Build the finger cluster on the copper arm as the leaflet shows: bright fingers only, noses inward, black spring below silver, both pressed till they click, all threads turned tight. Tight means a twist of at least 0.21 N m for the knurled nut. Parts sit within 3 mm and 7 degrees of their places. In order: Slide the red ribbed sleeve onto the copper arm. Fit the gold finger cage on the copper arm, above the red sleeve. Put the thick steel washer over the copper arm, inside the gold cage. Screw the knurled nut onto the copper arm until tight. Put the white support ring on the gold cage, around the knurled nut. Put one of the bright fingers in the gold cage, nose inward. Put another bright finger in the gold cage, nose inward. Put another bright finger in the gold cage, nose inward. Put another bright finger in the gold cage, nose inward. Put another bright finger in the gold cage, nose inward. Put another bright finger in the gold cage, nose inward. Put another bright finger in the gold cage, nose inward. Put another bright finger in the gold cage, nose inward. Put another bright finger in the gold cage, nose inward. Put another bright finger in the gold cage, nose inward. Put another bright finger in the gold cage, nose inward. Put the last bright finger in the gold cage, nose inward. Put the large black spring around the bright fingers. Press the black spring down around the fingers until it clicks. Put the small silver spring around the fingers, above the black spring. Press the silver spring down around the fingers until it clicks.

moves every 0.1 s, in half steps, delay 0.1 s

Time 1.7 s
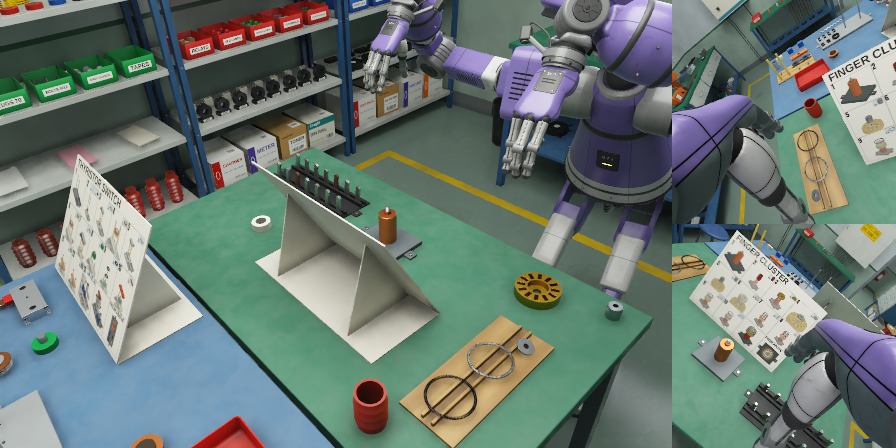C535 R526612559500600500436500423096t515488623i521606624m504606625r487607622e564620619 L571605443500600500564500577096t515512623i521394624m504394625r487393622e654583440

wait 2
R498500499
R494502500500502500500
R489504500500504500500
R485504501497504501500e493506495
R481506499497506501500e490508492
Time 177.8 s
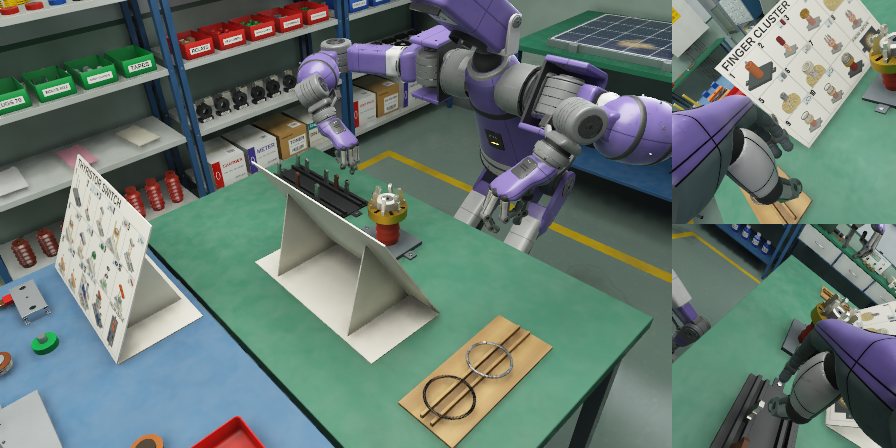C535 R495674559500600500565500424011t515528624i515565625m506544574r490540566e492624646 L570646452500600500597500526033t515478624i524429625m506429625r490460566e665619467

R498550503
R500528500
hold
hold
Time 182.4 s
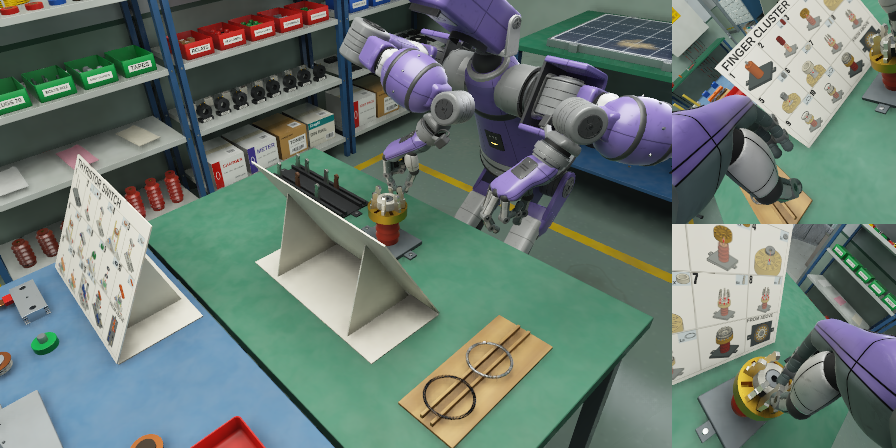C535 R525655504499600500407499536002t515535624i516558625m507545562r490543556e510588554 L570646452500600500597500526033t515478624i524429625m506429625r490460566e665619467

hold
hold
hold
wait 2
R500508500t503510497i501491497
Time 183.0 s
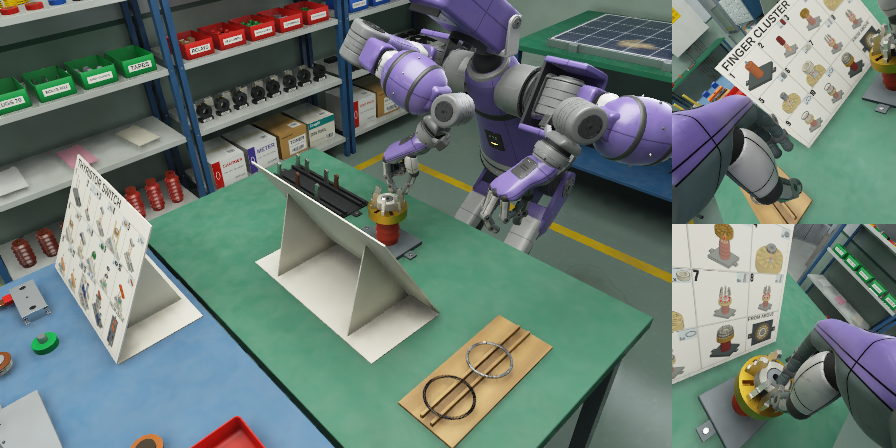C535 R525656504499600500407499536002t515535624i516558625m507545562r490543556e510588554 L570646452500600500597500525033t515478624i524429625m506429625r490460566e665619467

R500516500t501504499i500496499
R500514500t499500500i500501500
Rt499499500
R500502500t499498500i500501500
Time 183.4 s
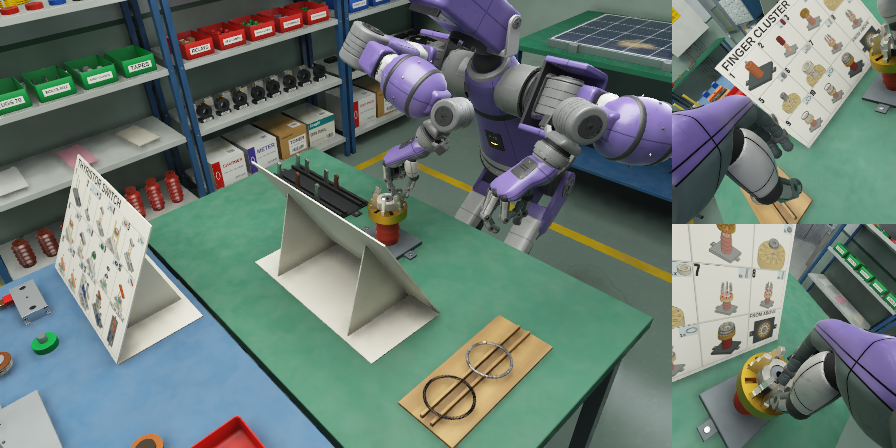C535 R525658504499600500407499536004t515533624i516560626m507545562r490543556e510590553 L570646452500600500597500525033t515478624i524429625m506429625r490460566e665619467

Rt500498500i500502500
Rt500496500i500504500
hold
Rm500500501r500499501
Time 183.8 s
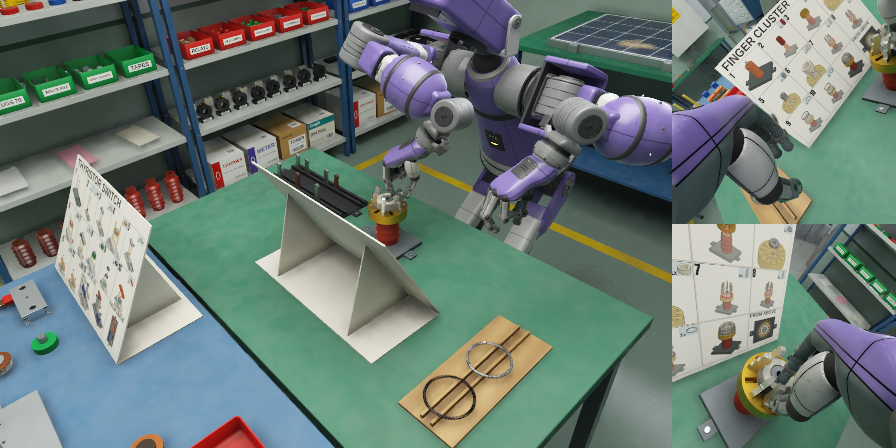C535 R525658504499600500407499536008t515530624i516562625m507545562r490543556e510590553 L570646452500600500597500525033t515478624i524429625m506429625r490460566e665619467

R499494502i499502500m500499505r500498505
R498460503502502501500m500498507r500499505
R493430512502504501500m500499508r500499505
R473434544500508500500r500499505e479462550
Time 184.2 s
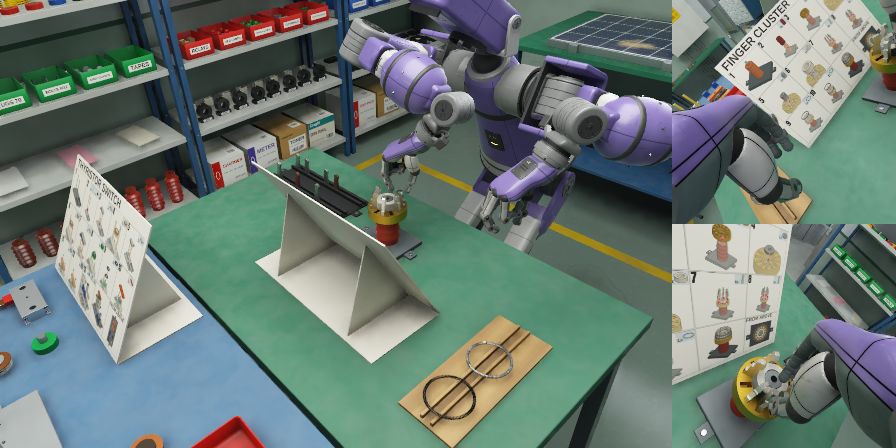C535 R525650505498600501407498538010t515529624i515565626m507543569r490542561e510586556 L570646452500600500597500525033t515478624i524429625m506429625r490460566e665619467

R451462576498512499500m500500505r500499505e457470574
R437492592500514500500m500500502e451476587
R432518599501516498500m500500502e458478592
R436528597501516498500e459492590
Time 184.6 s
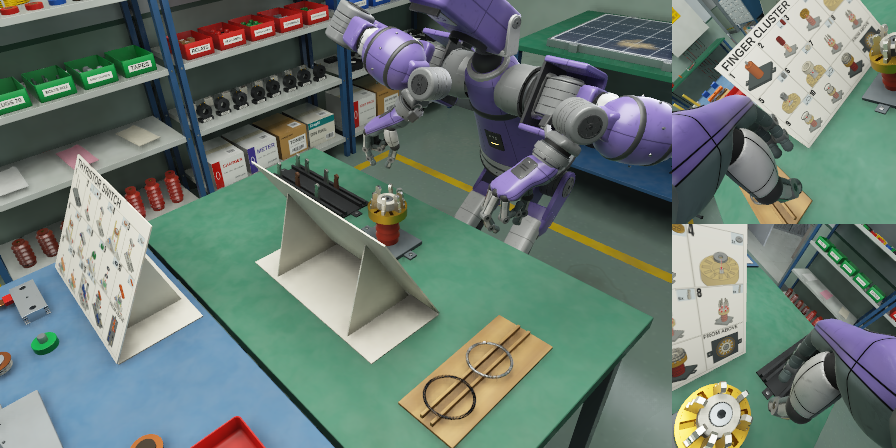C535 R514647521498600500411499545011t515529624i515565625m507543573r490541566e502581569 L570646452500600500597500525033t515478624i524429625m506429625r490460566e665619467

R434530600500516500500e454510594
R432530599502516501500e458518596
R433530598503518499500
R437528595501518498500
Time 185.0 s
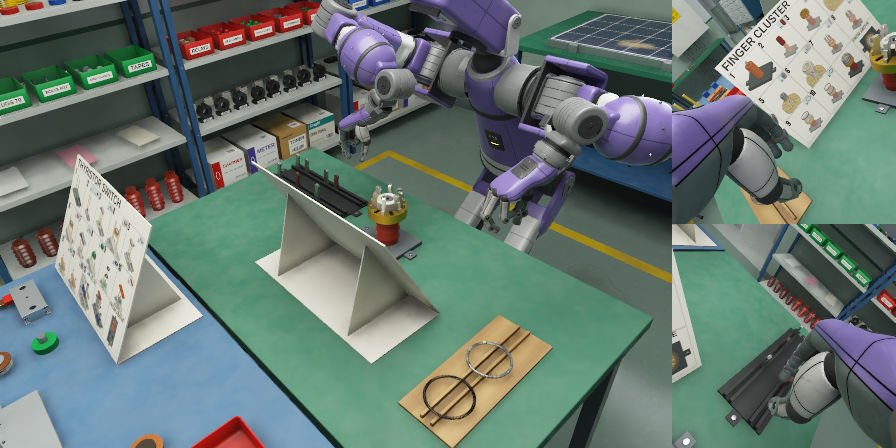C535 R499653543499600500417499556011t515529624i515565625m507543574r490541566e493582590 L570646452500600500597500525033t515478624i524429625m506429625r490460566e665619467

R436528597500516500500
R435530599502516501500
R435530599502516501500
R434530596500516500500e498570614
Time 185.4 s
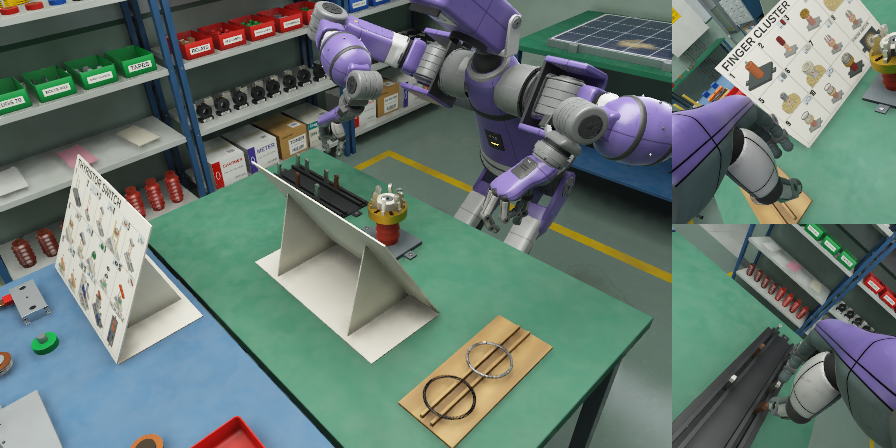C535 R485660564500600500425500566011t515529624i515565625m507543574r490541566e487591614 L570646452500600500597500525033t515478624i524429625m506429625r490460566e665619467

R433530598500516500500e508582610
R434534596502514501500e519578603
R439542592502512501500e527570589
R454550568501508503500
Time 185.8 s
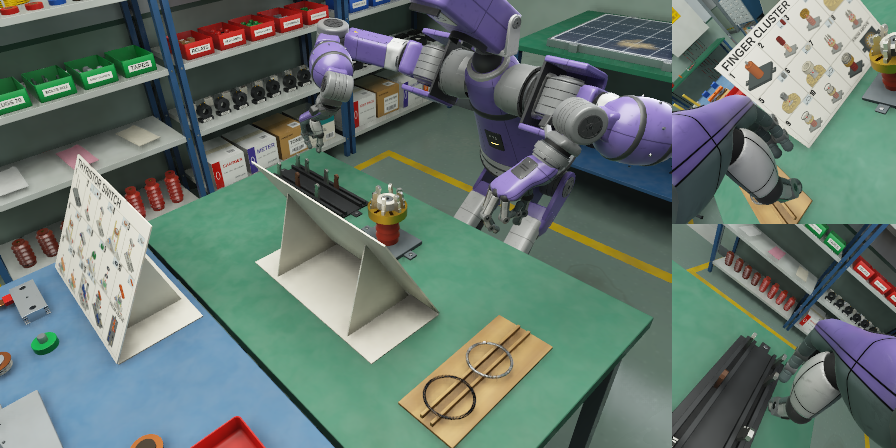C535 R471667586501600500433501574011t515529624i515565625m507543574r490541566e489607639 L570646452500600500597500525033t515478624i524429625m506429625r490460566e665619467

R467558546501506503500
R484556523
R495548509
R497526501
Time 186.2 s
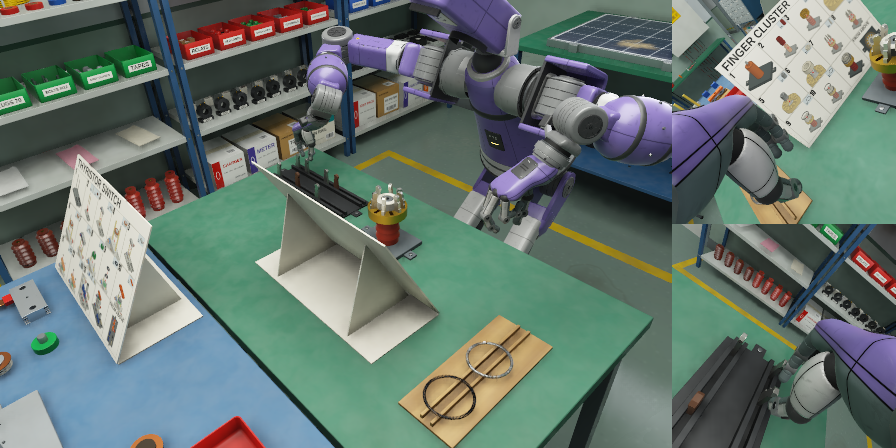C535 R465679594500600500436500577011t515529624i515565625m507543574r490541566e493615648 L570646452500600500597500526033t515478624i524429625m506429625r490460566e665619467

hold
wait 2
R501500498t500505500i500495500
R501502498
Ri500495500
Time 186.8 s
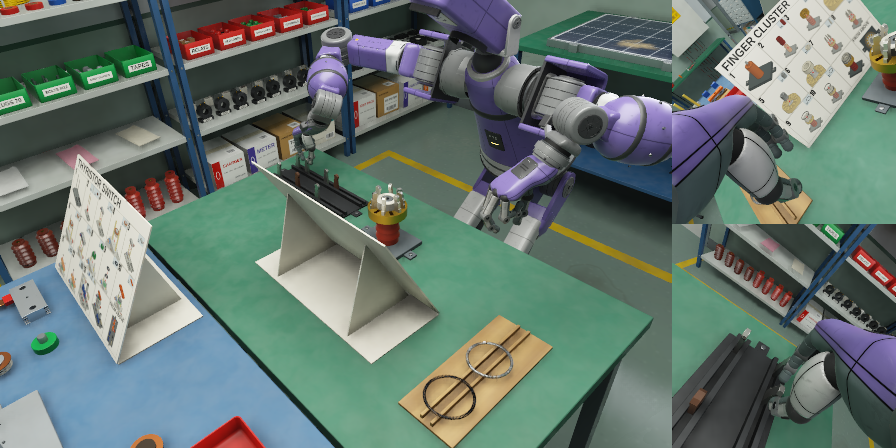C535 R465681594500600500436500576010t515529624i515565626m507543574r490541566e493616647 L570646452500600500597500525033t515478624i524429625m506429625r490460566e665619467

Rt500504500i501494500
Rt500504500i501494500
Rt500501499i500498499
Rt500505498i500495498r500500499
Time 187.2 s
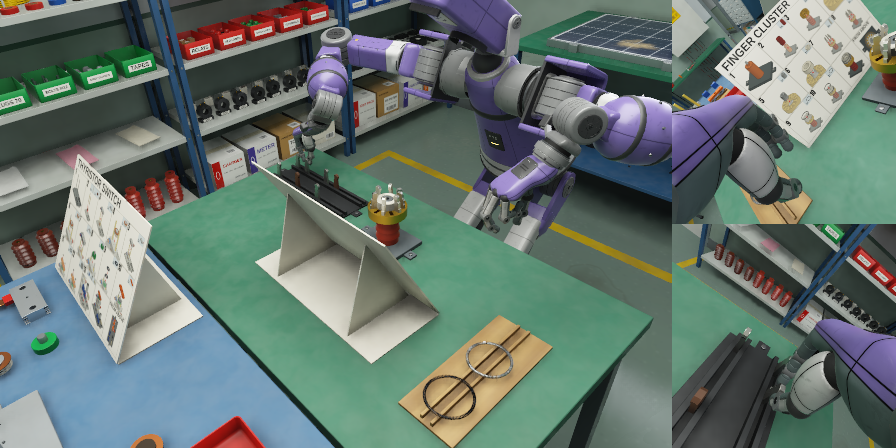C535 R465681594500600500436500576003t515534625i516559626m507543574r490541566e493616647 L570646452500600500597500525033t515478624i524429625m506429625r490460566e665619467

Rt501510496i502491496m500500497r500500497
Rt501512496i502489496
Rt501511497m500500497r500500497
R501478498500494500500m500500497r500500497
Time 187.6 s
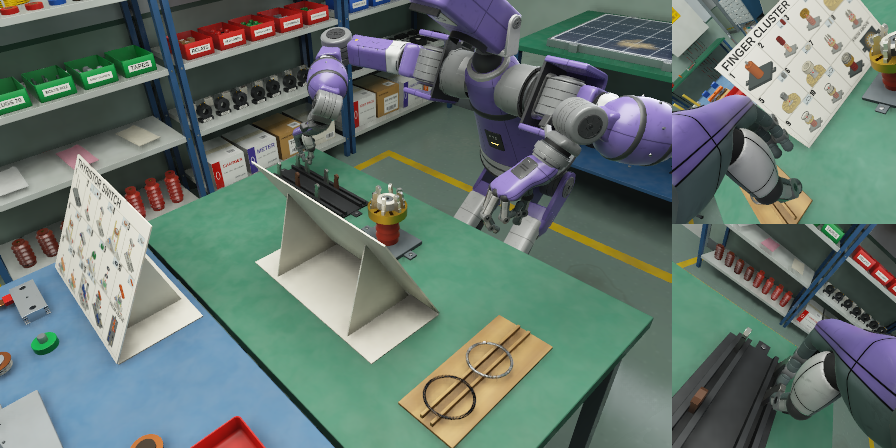C535 R465681594500600500436500576001t515535624i516558625m507544572r490541563e493616647 L570646452500600500597500525033t515478624i524429625m506429625r490460566e665619467

R501438498500486500500m500500497
R506408490500472500500m500500497r500500497
R517394473500454500500
R531402446500440500500m500500497r500501497
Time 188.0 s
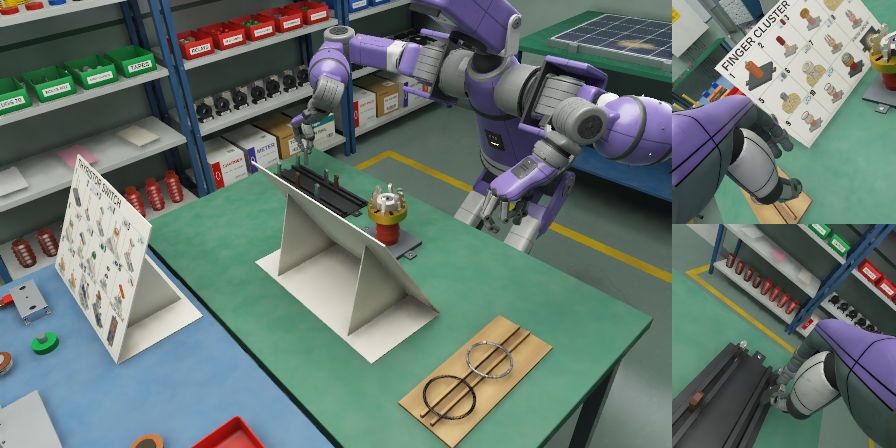C535 R466666592500600500424500565001t515535624i516558625m507544568r490541560e496614651 L570646452500600500597500525033t515478624i524429625m506429625r490460566e665619467

R545430422502434501500
R555450402502428501500
R559464395501424498500m500500497r500501498
R560468394499422497500
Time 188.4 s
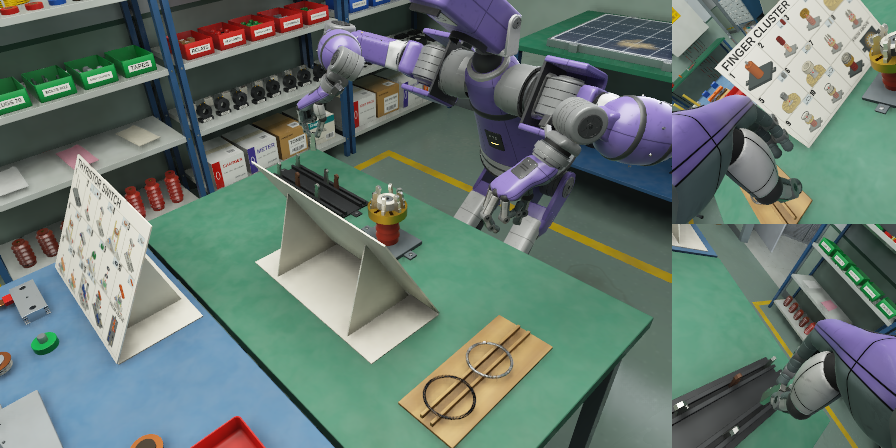C535 R474653578499600500403499526001t515535624i516558625m507544565r490542557e493609646 L570646452500600500597500526033t515478624i524429625m506429625r490460566e665619467

R560470394498420499500
R561470392498418499500t502510497m500501499r500501500e479486450
R559470391498418499500e479490445
R559472391497418498500e484486446
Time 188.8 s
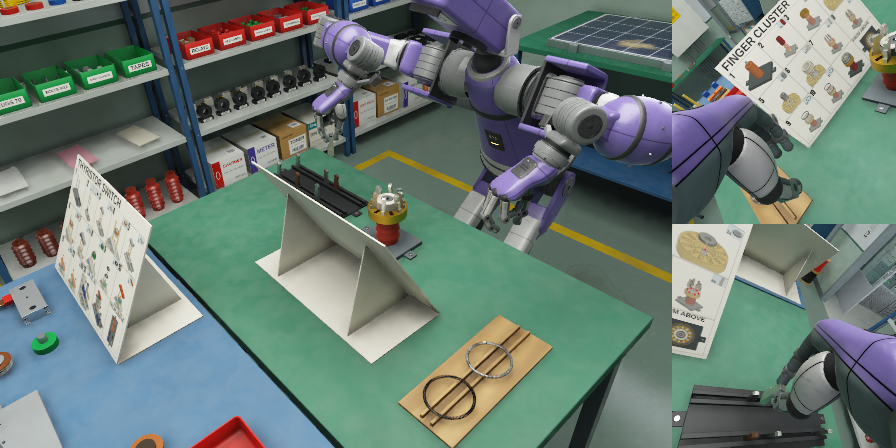C535 R490645551499600501409499458002t515535624i516558625m507544563r490543556e488602631 L570646452500600500597500526033t515478624i524429625m506429625r490460566e665619467

R560472394497418498500e488482443
R561468392497418498500e489482434
R557470394498424496500e490484428
R559470391499426497500
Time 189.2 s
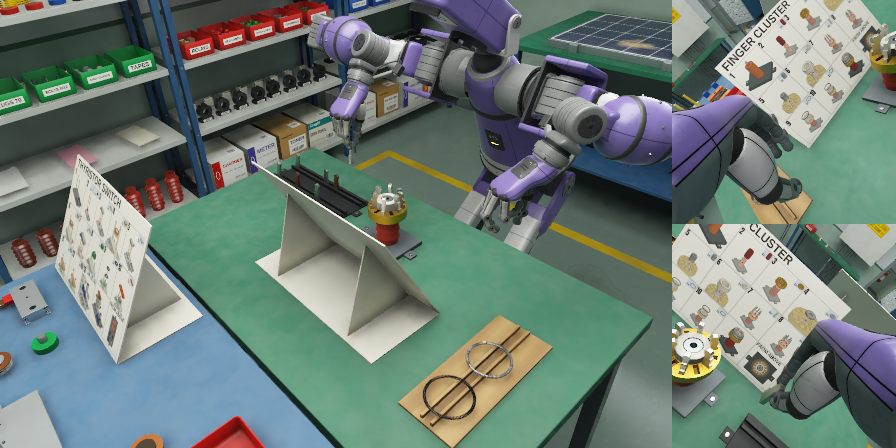C535 R503638528499600500450499414002t516535624i516558625m507545563r490543556e485598617 L570646452500600500597500526033t515478624i524429625m506429625r490460566e665619467

R559470391498428499500
R556492396497434498500
R551526405497440498500e499524410
R539556428498454496500e498536431
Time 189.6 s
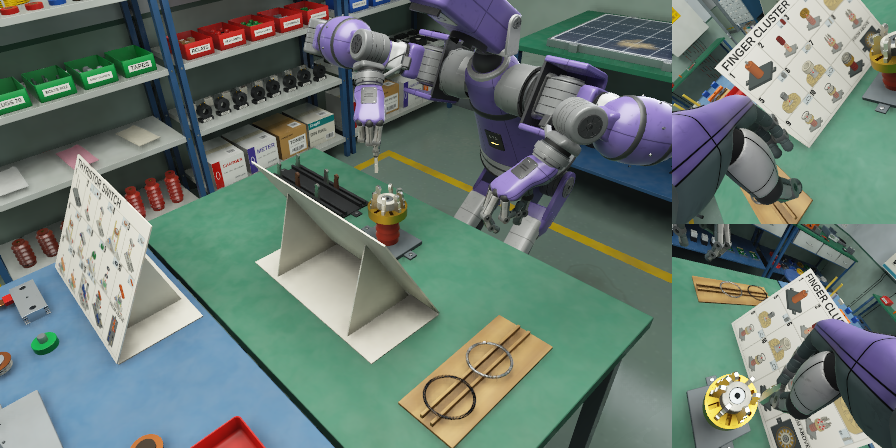C535 R514634508499600500494500400002t516535624i516558625m507545563r490543556e484598600 L570646452500600500597500526033t515478624i524429625m506429625r490460566e665619467

R520578460499474497500e494542464
R506580487498488499500
R501566498
R498542499
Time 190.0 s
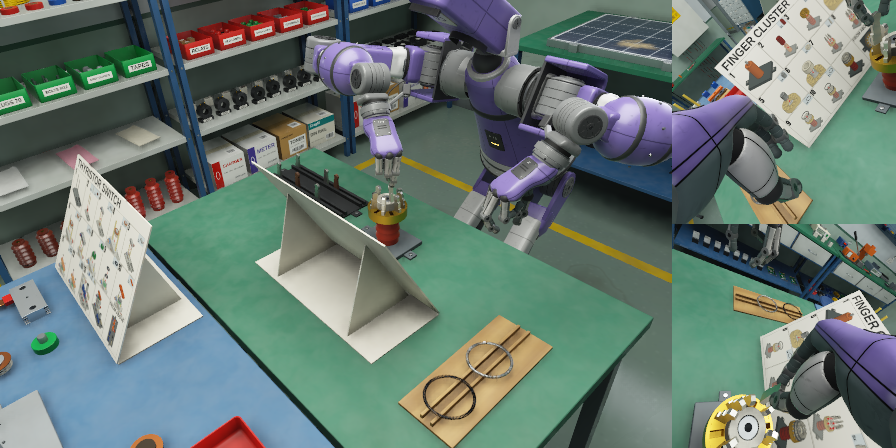C535 R520648498500600500518500402002t516535624i516558625m507545563r490543556e484605590 L570646452500600500597500525033t515478624i524429625m506429625r490460566e665619467

hold
R500504500
hold
hold
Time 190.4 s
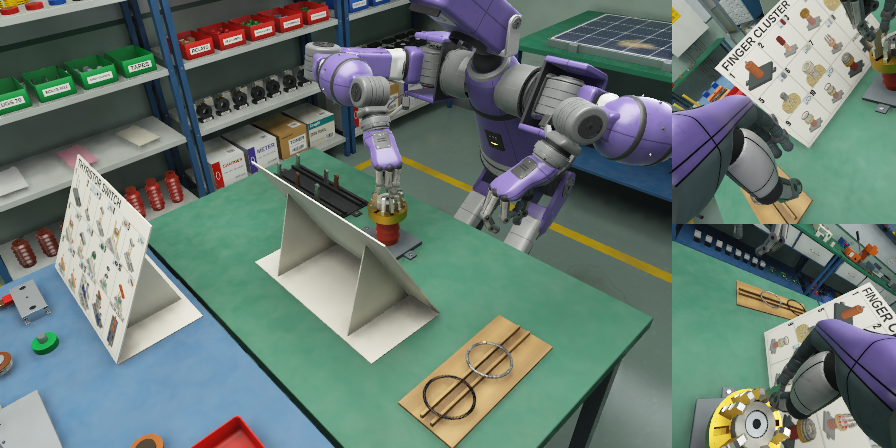C535 R520653498500600499518499402002t516535624i516558625m507545563r490543556e483608591 L570646452500600500597500525033t515478624i524429625m506429625r490460566e665619467

R501502503497502501500
R501504503
R501506503
R499506502
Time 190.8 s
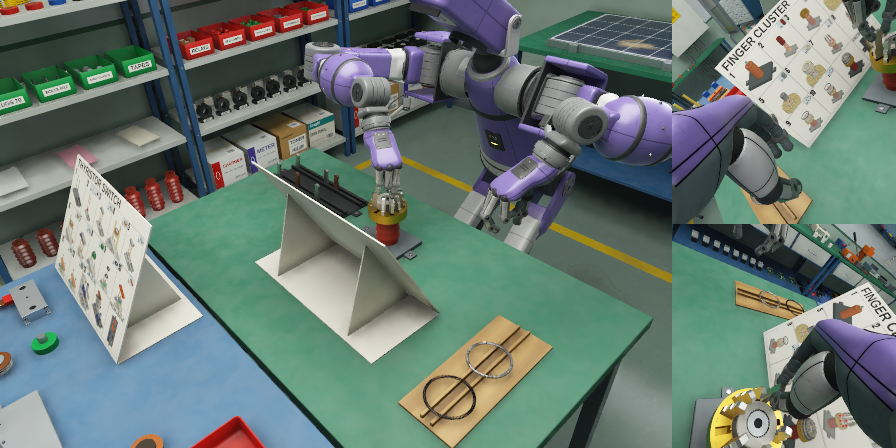C535 R520654499500600498517498402002t516535624i516558625m507545563r490543556e483609591 L570646452500600500597500525033t515478624i524429625m506429625r490460566e665619467

R500508500
R500508500
hold
hold
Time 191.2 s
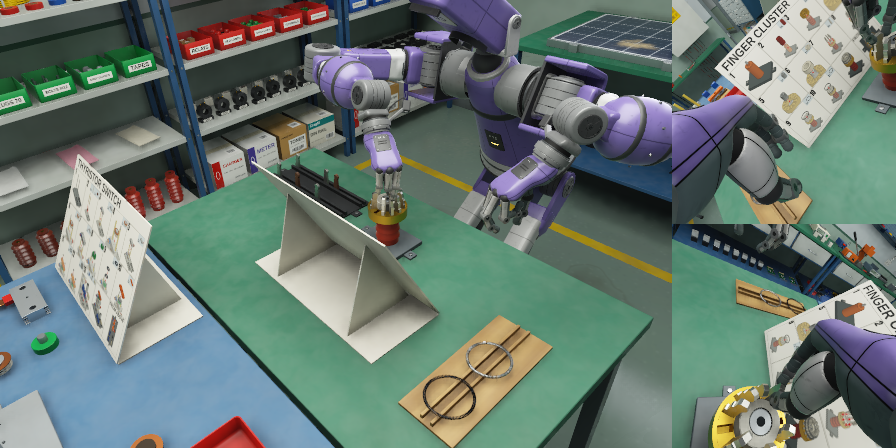C535 R520656499500600498517498402002t516535624i516558625m507545563r490543556e483610591 L570646452500600500597500525033t515478624i524429625m506429625r490460566e665619467

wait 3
R500500500
R500502500t501509497i501492497
R500508500t500503499i500497499
R500514500501502498500t500499500i500501500
R500512500i500501500
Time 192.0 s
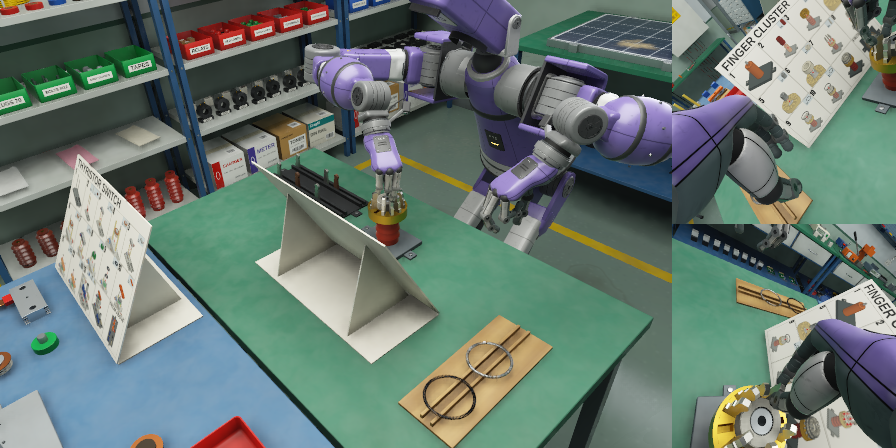C535 R520657499500600498517498402002t516534624i516559625m507545563r490543556e482610591 L570646452500600500597500525033t515478624i524429625m506429625r490460566e665619467

R500508500t500498500i500502500
R500504500t500498500i500502500
Rt500496500i500504500
Ri500503500
